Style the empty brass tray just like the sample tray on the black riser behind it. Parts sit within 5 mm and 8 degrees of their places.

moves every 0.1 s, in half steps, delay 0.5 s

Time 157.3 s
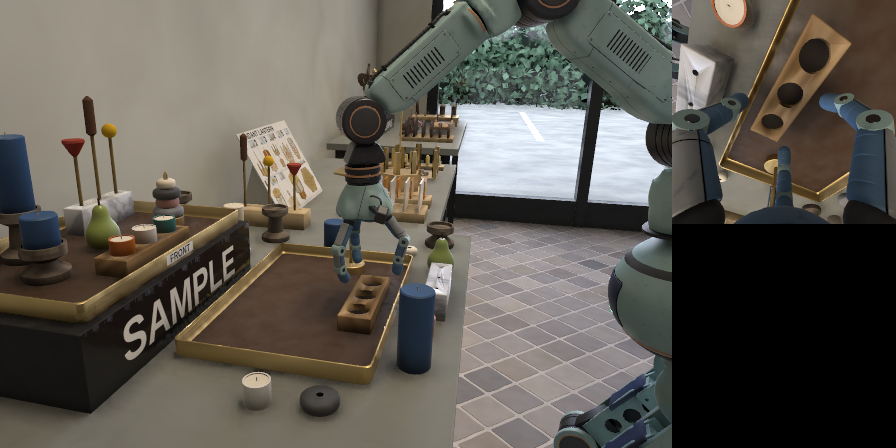C517 R514584474506600500404506526089t500448647i545527646m455527646e579473482

R569506585501498503500
R566506593
R559506598
R550504599502500501500
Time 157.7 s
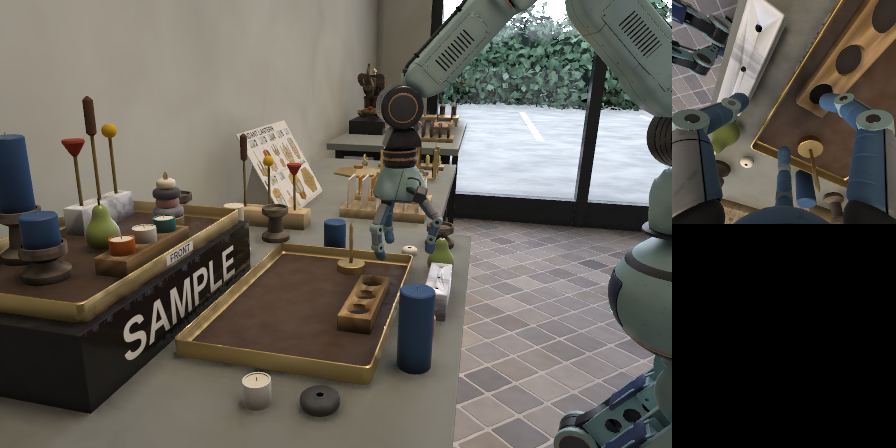C517 R532582490505600500403505525089t500448647i545527646m455526646e591461490

R542506602
R537506604502498501500
R532504606501498503500
R528504609
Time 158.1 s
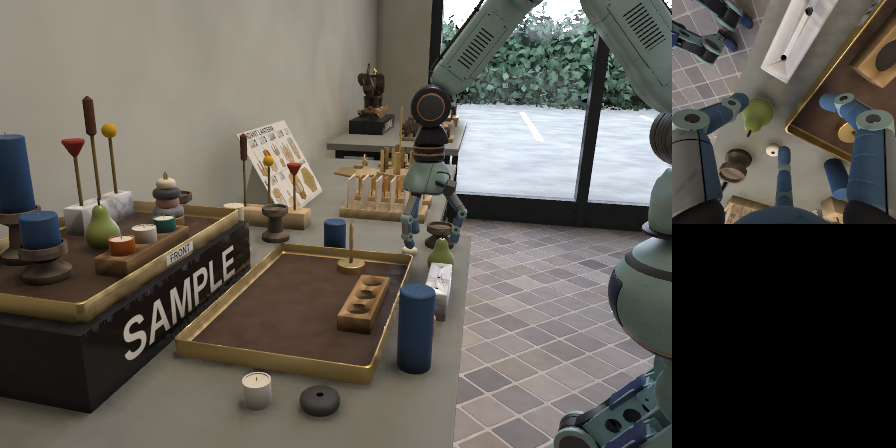C517 R546583509503600500403503525089t500448647i545527646m455526646e599455498

R529506607502500501500
R526506599
R520504579
R513502554502500501500
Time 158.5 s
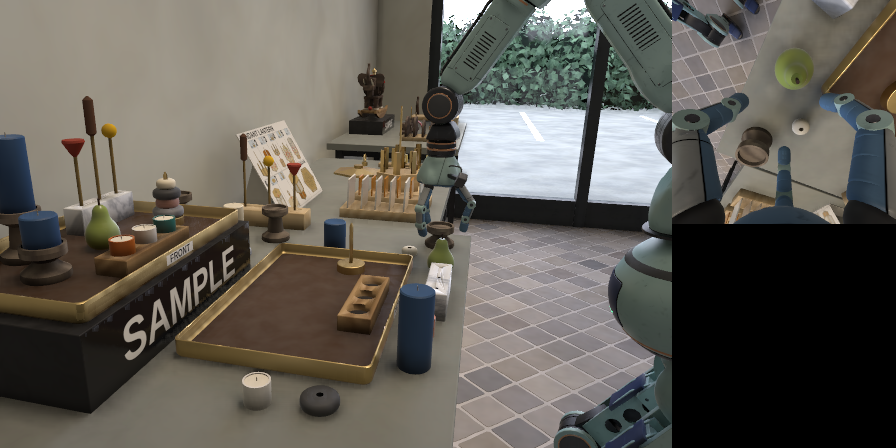C517 R555584531502600500403502524089t500448647i545527646m455526646e604454507

R508500527
R503500508
hold
hold
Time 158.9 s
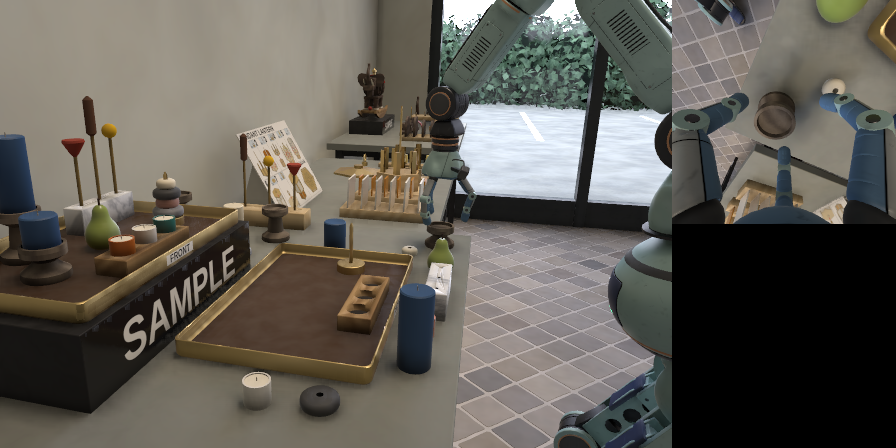C517 R561585554501600500403501524089t500448647i545527646m455526646e606457517

hold
R499514497500498500500t500505500i496497500m504497500
R499528497
R498534499t500505500i496497500m504497500
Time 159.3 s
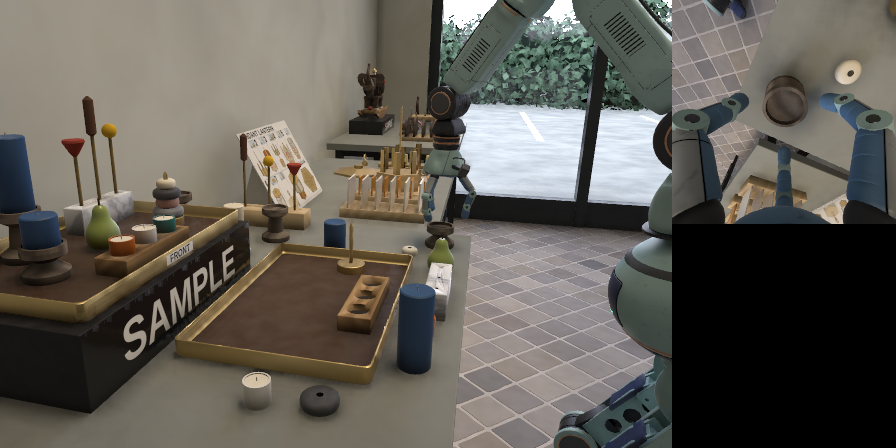C517 R562585559500600500403500524089t500448647i545527646m455526646e606458521

R500532500t500501500m502499500
R500526500t500506499i493496499m507496499
R500520500t500503500i497498500m503498500
R500512500t500508499i491495499m509495499
